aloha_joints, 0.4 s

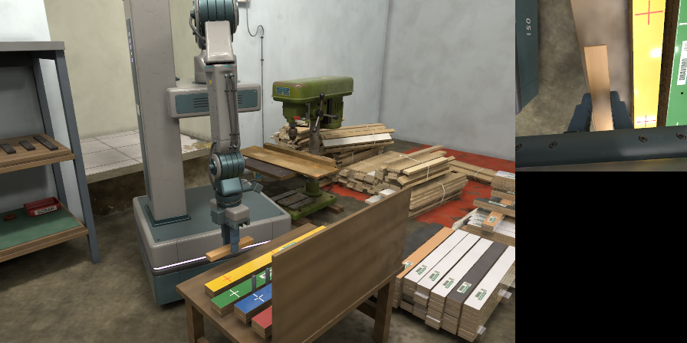R joints 107 80 1 96 -21 4 -102, -65 -431 324, 0 -1 -100, 27 -96 1, 24. Torso joints 310. Base. Camera -356 -1255 831, 39 86 -33, 91 -42 -1
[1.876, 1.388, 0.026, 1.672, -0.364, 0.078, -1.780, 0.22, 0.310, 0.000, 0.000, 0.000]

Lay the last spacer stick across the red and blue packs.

[1.837, 1.314, 0.018, 1.628, -0.081, 0.197, -1.738, 0.00, 0.309, 0.000, 0.000, 0.000]
